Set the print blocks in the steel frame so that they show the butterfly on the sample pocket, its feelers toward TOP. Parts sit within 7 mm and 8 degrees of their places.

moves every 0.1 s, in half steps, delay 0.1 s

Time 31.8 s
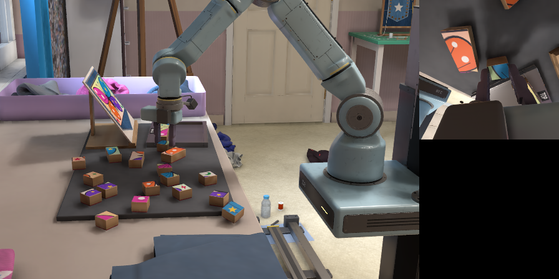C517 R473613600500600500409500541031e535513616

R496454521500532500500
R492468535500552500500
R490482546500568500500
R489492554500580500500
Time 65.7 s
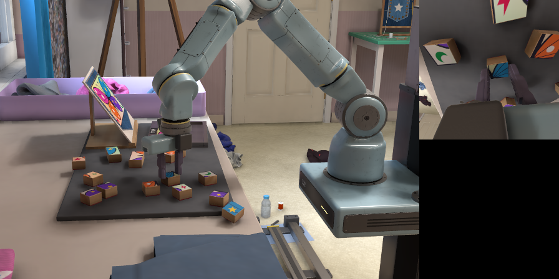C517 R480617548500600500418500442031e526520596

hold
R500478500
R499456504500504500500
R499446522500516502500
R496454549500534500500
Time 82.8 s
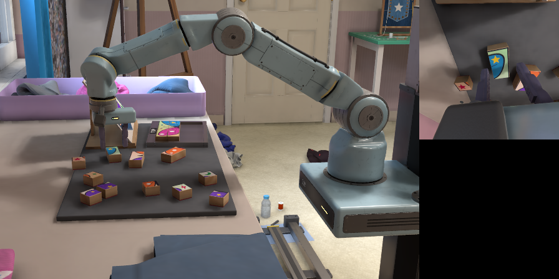C517 R433616586500600500596500529044e510541587

R502508500500500500485
R502500500500500500500
R502500502
R502500502
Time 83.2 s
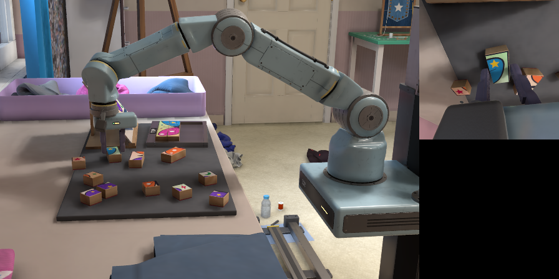C517 R433617586500600500596500529031e510541587

R500500502500500500495
R500500500
hold
hold
hold
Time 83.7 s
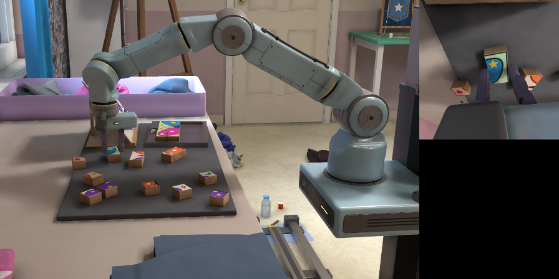C517 R433617586500600500596500529031e511541587

R500478500
R504456501500498500500
R521446507500490500500
R542454515500480500500
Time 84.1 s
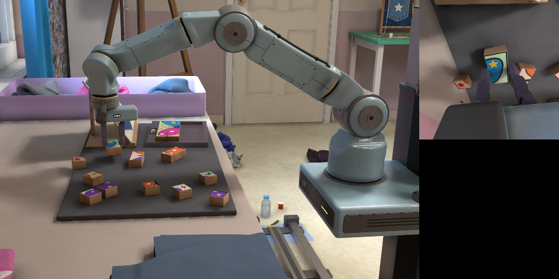C517 R435610587500600500595500532031e513536588

R565464534500468500500e552426532
R579476555500456500500
R578486577500450500500
R572490594500446498500
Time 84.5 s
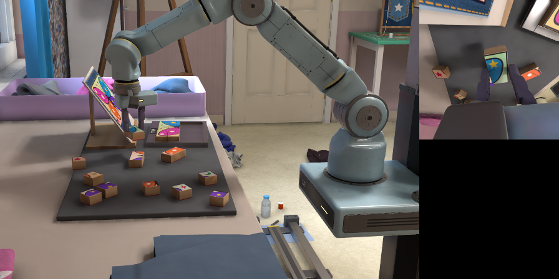C517 R451604598499600500581501559031e525521597

R559494606500446498500
R548496611500446500500
R536500614500444500500
R531504617502444500500
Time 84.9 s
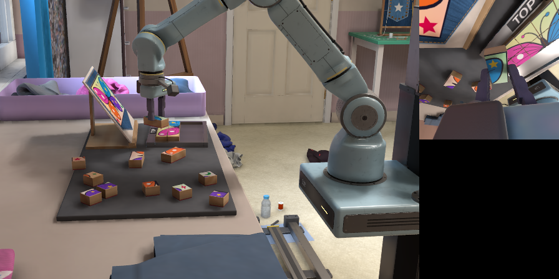C517 R462603622500600499550501587031e533515611

R527506620502446500500
R525508618500446500500
R521512604500452500500
R519514588500460500500
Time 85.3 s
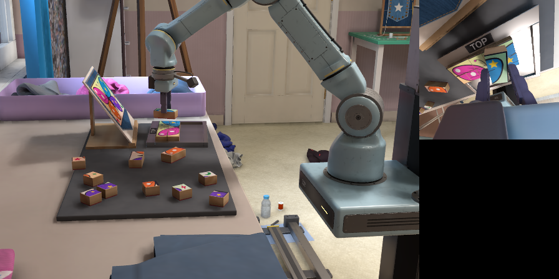C517 R467605646500600499513500599031e535515626

R514516561500472500500
R508518535500482500500
R504514514
R503508506
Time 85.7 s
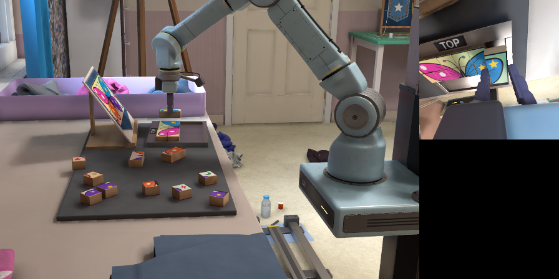C517 R469609655500600499498501600031e536517632

hold
hold
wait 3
R500506500496500499500
R502514500492498499500
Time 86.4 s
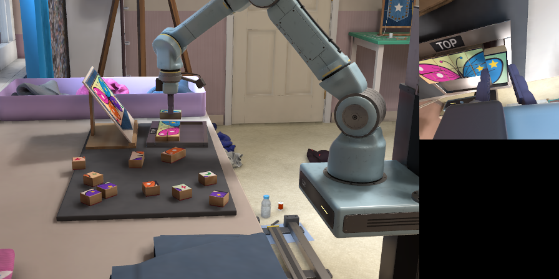C517 R469609656501600498498502600031e535518632

R500518500486498500500
R498516500482500500500
R498516502486502500500
R498514502492500499500
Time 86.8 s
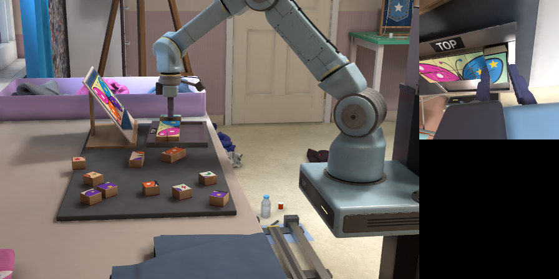C517 R469613656501599488498512599031e534521638

R498508498
hold
hold
hold
R500500498500500500510
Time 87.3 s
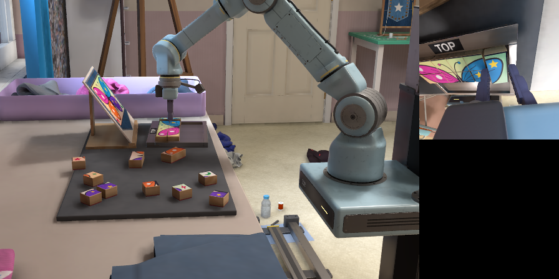C517 R469614656501599486497514599031e534522639

R501500496500500500505
R500500496
R500500498
hold
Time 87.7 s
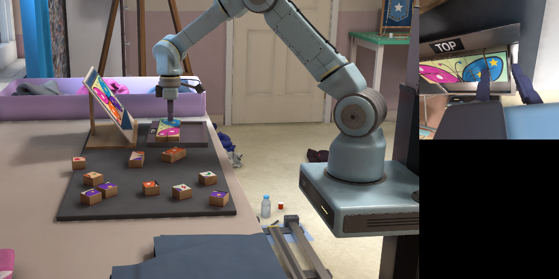C517 R469614655501599486497514599036e534522638

hold
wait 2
R500484498
R499468494500500500508
R493462477500496502500
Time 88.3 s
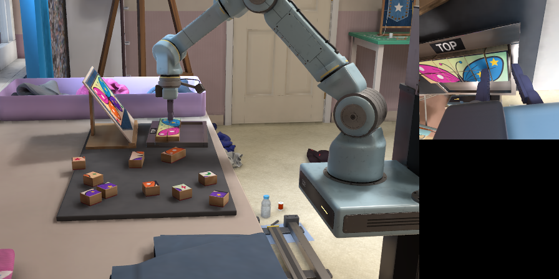C517 R469612655501599486497514599036e535520637

R486466453502490500500
R479476424504482500500
R471484399504476501500
R467490381504474501500
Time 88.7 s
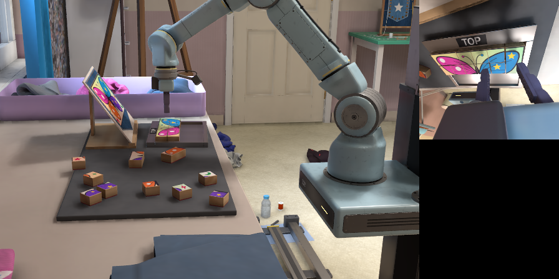C517 R466606642502599488487512599044e534518629

R466494373504472500500
R466496371504472501500
R464500371502472502500
R464502371502470502500
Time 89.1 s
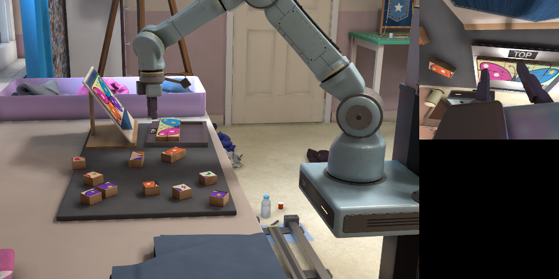C517 R458604615503600492467508594044e529519617

R464506373504472501500
R466506371504472503500
R464510371504472503500
R464512373502472502500
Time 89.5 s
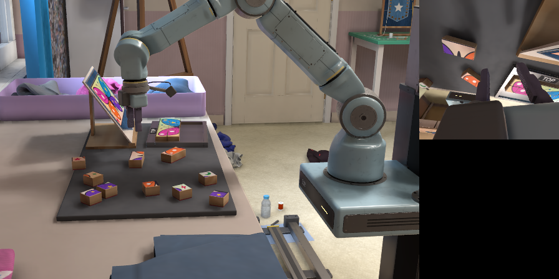C517 R450605588503600496448505585044e521525603

R464512371502470502500
R464512371502470504500
R464514373502472504500
R470516389502476504500
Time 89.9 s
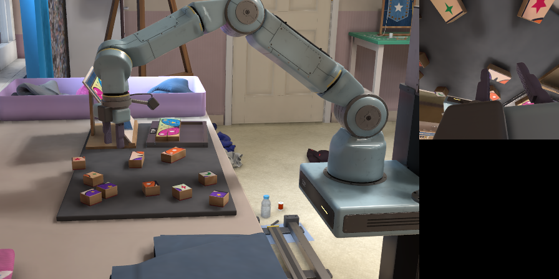C517 R442608560502600498430502571044e513537587

R475516408502480504500
R482516436500486502500
R489518461500492502500
R494512485500496502500
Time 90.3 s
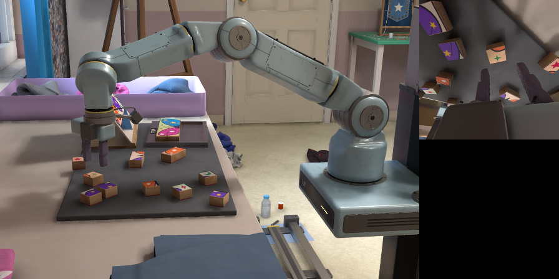C517 R438612542501600500421500561044e510547576

R497506494
hold
hold
hold
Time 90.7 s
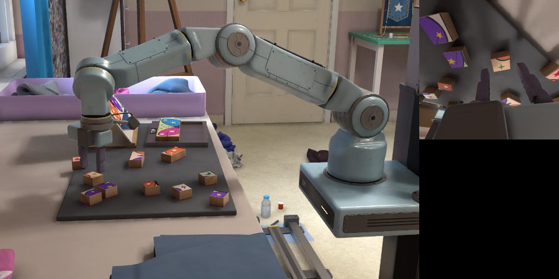C517 R437613541500600500420500560044e509548575

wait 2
R499516504
R497528506500498500500
R497524504
R498508502500498500485
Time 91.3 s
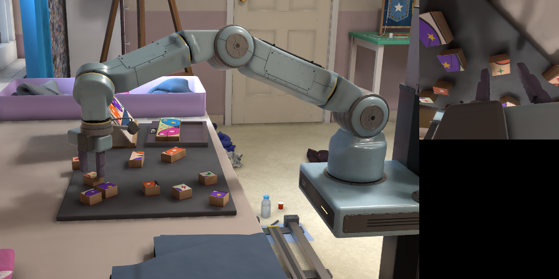C517 R437617541500600500420500560044e508549576

hold
R498500502
hold
R498500500500500500495
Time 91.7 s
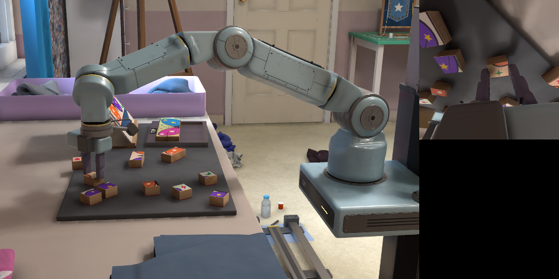C517 R436617542500600500420500559031e508550576

R500500500
hold
hold
hold
R500478500
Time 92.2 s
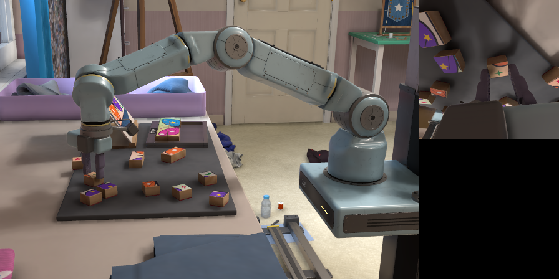C517 R436617542500600500419500559031e508550576

R500456504500504500500
R508446517500516500500
R519454536500532500500e520450532
R534464560500554500500
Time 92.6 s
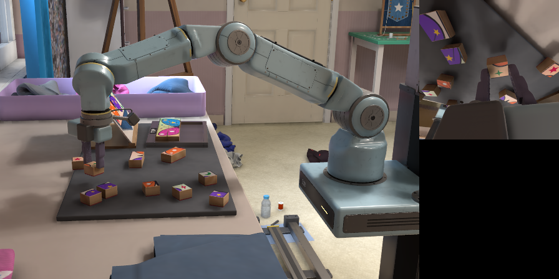C517 R437609544500600500425500566031e511543579

R544478579500574500500
R549486591500584500500
R552490596500588498500
R555492600500590498500
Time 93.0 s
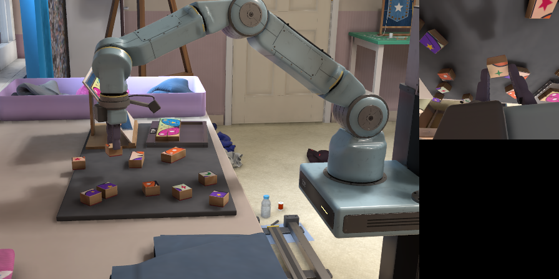C517 R447604562499600500471500596031e521526589

R555496600500592500500
R552498598500592500500
R552500598500592498500
R553504600502592498500
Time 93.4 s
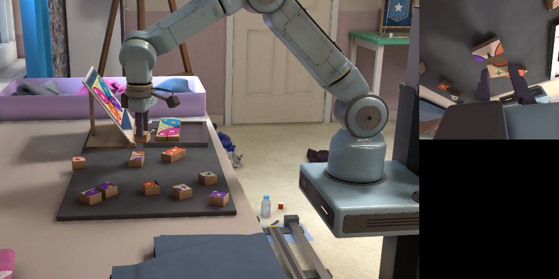C517 R459603583500600500538500593031e532515596

R555504600502590500500
R554508598500590500500
R552508598500590500500
R547510589500582498500
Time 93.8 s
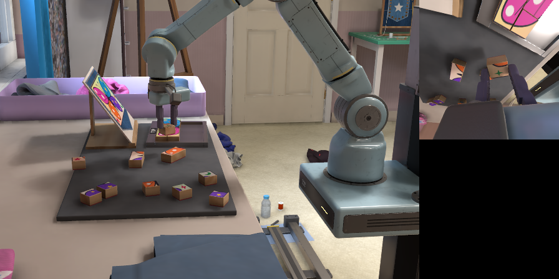C517 R471605604500600500588500547031e540509599

R539512572500566498500
R526516551500546500500
R516516530500528500500
R507512511500512500500
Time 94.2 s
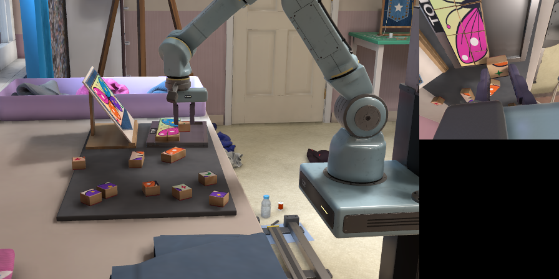C517 R478607618500600500600500505031e541508602

R502508502
R500504500502500500500
hold
hold
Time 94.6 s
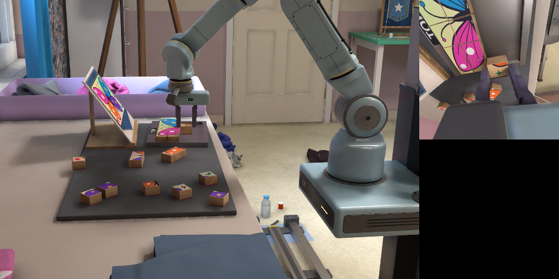C517 R479609619500600500600500502031e541508602

hold
hold
R500508500501500506500
R500516500501500512500
R502518498500500516500
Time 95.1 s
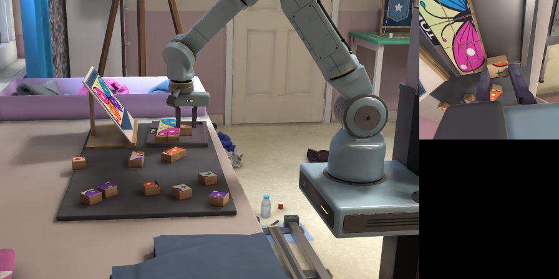C517 R479611619496600501600504502031e541508602

R500516498500500518500
R498514498500500514500
R498514496499500508500
hold
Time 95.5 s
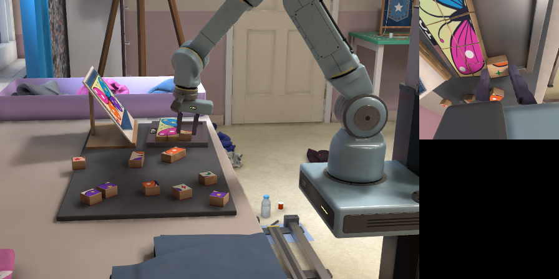C517 R478614619486599501599514502031e542507602

R500502500500500502500
hold
R500500500
R500500500500500500510
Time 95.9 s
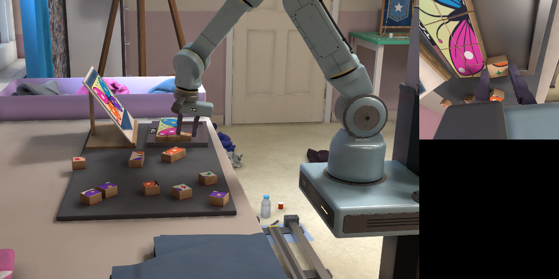C517 R478615619485599501599515502031e542507603

R496500499500500500505
R494500499
hold
hold
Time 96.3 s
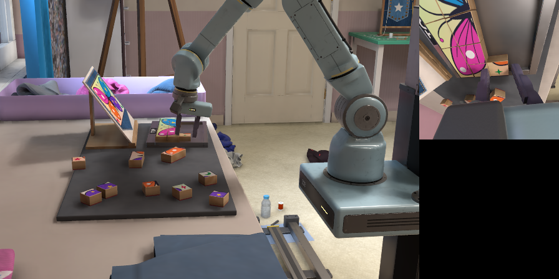C517 R478614618485599501599515502036e542508602

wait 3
R498484500
R496468499500502500508
R482462486500512498500
R462468472498524496500
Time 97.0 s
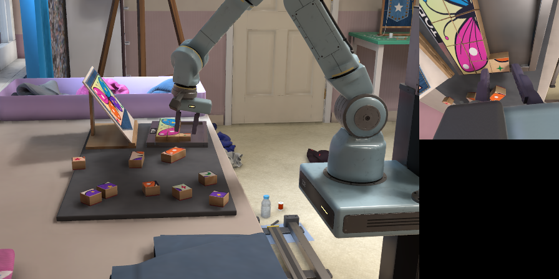C517 R477610618485599501599515500043e544506601

R436476454498540496500
R416482440495554495500
R402490427493564495500
R398496426493568495500
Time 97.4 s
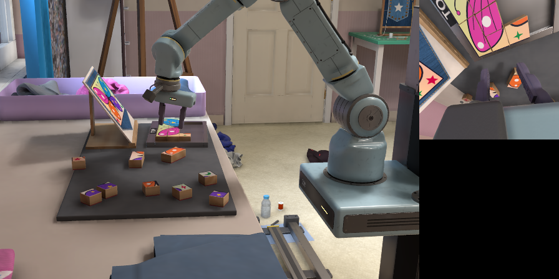C517 R462605607490599502594510467044e534514590

R396504424494568497500e427576451
R396510424492568499500
R407512433492562499500
R412512436494556501500
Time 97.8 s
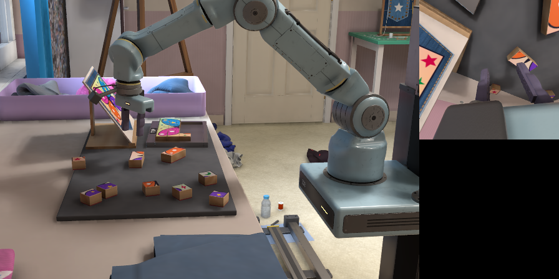C517 R440605591494600501566505425044e518532580

R421514445494550501500
R434516454494544501500
R441518461494538503500
R454520469496530502500
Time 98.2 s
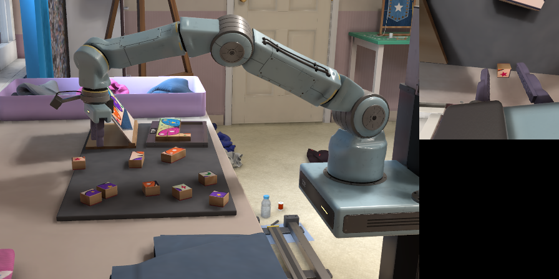C517 R424608579495600499535501406044e507552578

R467524480496520502500
R481520490498510502500
R492510499
hold
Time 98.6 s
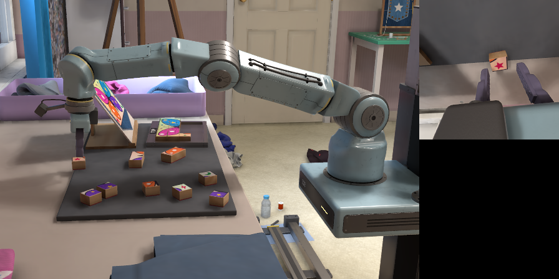C517 R418613575493600499523500403044e503561579

hold
hold
hold
hold
R498516498
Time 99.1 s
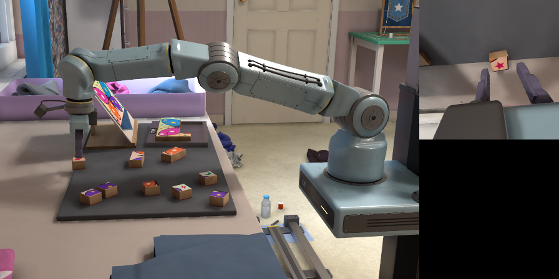C517 R418613575493600499523500403044e503561579

R498530498500498500500
R498526496
R500508498500498500485
R500500498
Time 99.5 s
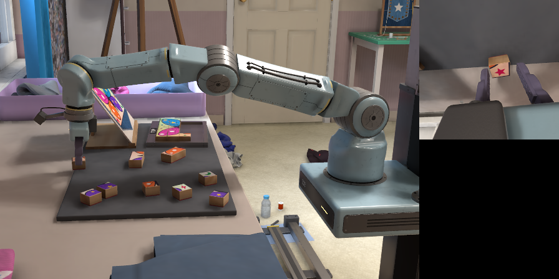C517 R417617575493600499524500403041e502563578

R502500498
hold
R500500498500500500495
hold
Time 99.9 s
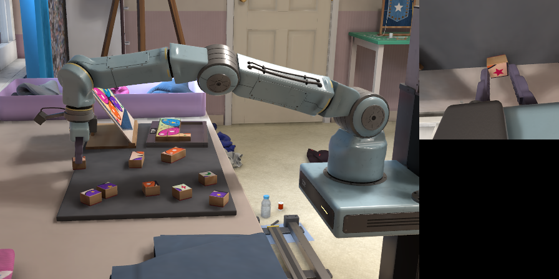C517 R417617574493600498524500403031e502563578

hold
R500478500
R502456502
R518448512500490500500
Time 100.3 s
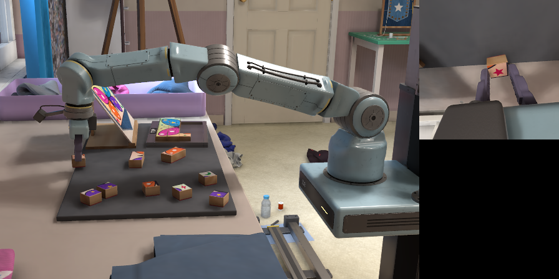C517 R418612574493600499524500403031e503561579

R535456524500480498500
R553466534500472500500
R561478539500466500500
R568486544500462498500
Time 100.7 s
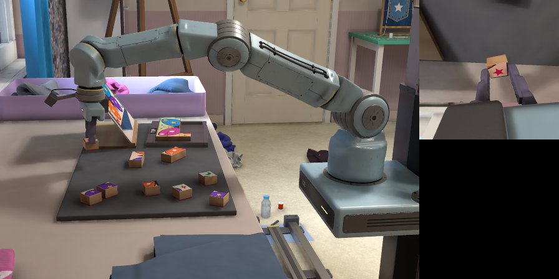C517 R428605581493600497543500410031e512543578

R575490551500458498500
R586492558500452498500
R594494563500448500500
R599498564500444498500
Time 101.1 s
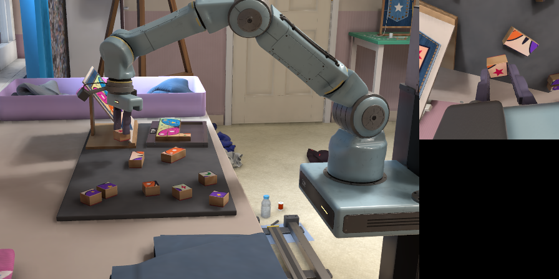C517 R446604593494600495571500430031e524524584

R601500568500442498500
R599502568502444498500
R599506568502444498500
R601508566500444498500
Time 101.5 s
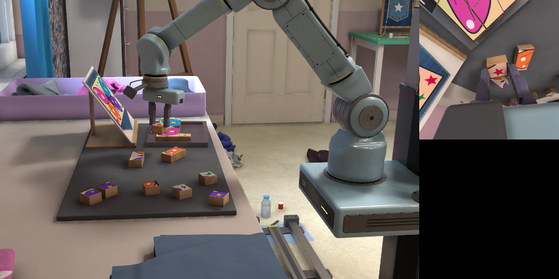C517 R467604607497600494594500467031e537511595

R592510563500450498500
R577514555500456498500
R553516538500470498500
R533518522500482500500
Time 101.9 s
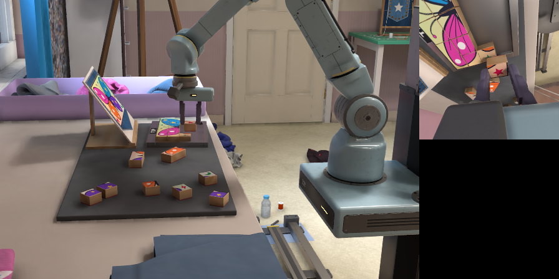C517 R484607618500600492600500498031e545506603

R513514508502492500500
R504508503
R500504502500500500500
hold
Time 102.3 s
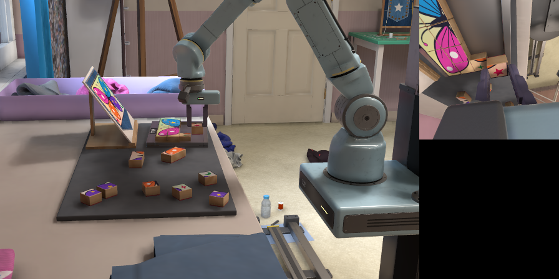C517 R486609620500600493600500502031e545506604

hold
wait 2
R500508498499500506500
R502516498498502512500
R504516498498502516500
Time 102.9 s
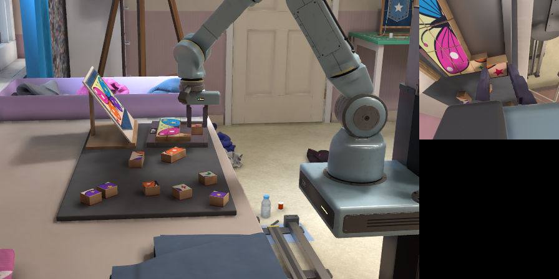C517 R486610619497600492600503502031e546505605

R502514498500502518500
R502516498500500516500
R500516498499500510500
hold
